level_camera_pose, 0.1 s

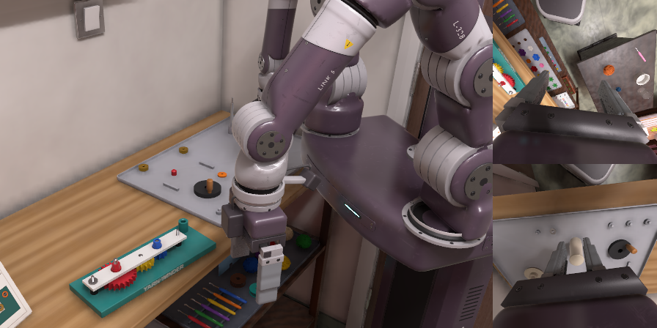R 84 628 1247, -1 100 -2, -49 -2 -87, 33. L 33 509 600, 0 100 0, 36 0 -93, 94. Base. Camera 743, 2 48 87, 100 -5 0
R521657562499600498451498413033 L508627400500600500536500407094 B500500500

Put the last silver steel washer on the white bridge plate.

R528665571500600500451500413033
